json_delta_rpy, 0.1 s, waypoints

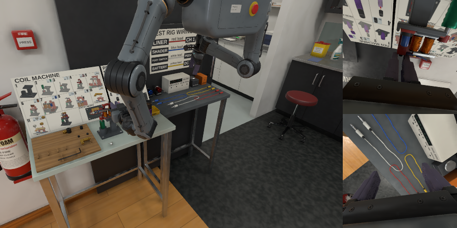R 391 -218 1098, 19 8 -98, 91 -40 14, 94. L 265 381 1041, 100 1 1, -1 100 0, 12. Base. Camera -601 650 1523, 70 -50 -51, -56 -83 5

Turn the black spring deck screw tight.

{"right": {"position": {"x": -0.4, "y": 0.1, "z": -0.4}}, "left": {"position": {"x": -18.0, "y": 0.1, "z": 0.0}, "rotation": {"roll": -0.1, "pitch": 0.7, "yaw": -0.3}}}
